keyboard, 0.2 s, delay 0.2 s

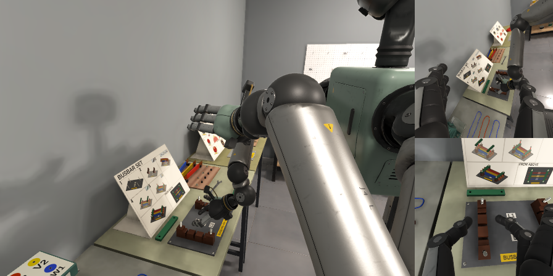R -29 593 810, -70 63 32, 33 -11 94, 42, tips 0 -31 145, 23 102 129, 0 29 146, -23 102 129. L 37 166 584, -23 37 90, 91 42 6, 126, tips 0 76 145, 23 -74 147, 0 -74 147, -23 -74 147. Base. Camera 1548, 0 31 95, 100 -1 0

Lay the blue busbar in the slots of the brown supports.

R> x1
